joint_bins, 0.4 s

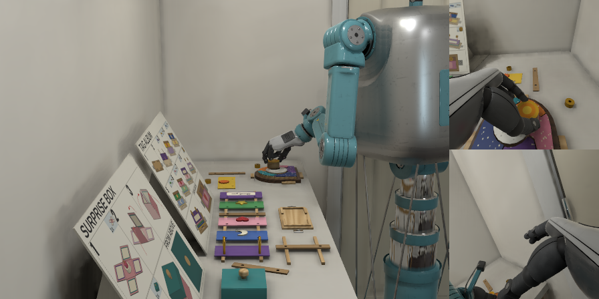R joints -12 12 -31 135 26 -35 44, 332 40 228, 11 93 -35, 97 -3 24, 96, tips 15 -12 123, 21 106 124, 4 106 125. L joints -12 13 -21 123 -42 -88 120, 372 285 53, 58 -1 -82, -4 -100 -2, 22, tips 15 -21 124, 16 -71 125, 6 -45 62. Torso joints 362. Base. Camera -1290 1220 552, 88 -40 -24, -42 -91 -2

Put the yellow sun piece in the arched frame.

128 128 128 128 128 128 128 255 128 128 128 128 128 128 128 128 128 122 129 127 130 126 130 131 17 128 128 128 128 128 128 128 128 128 128 128 128 128
